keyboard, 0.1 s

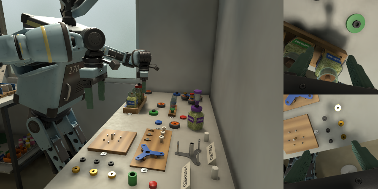R -159 228 691, -1 100 1, -24 1 -97, 80. L 12 350 1295, -1 100 0, 3 0 -100, 66. Base. Camera 494, 0 28 96, 100 0 0

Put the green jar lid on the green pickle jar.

L> d11 f15 s18 q7 z13
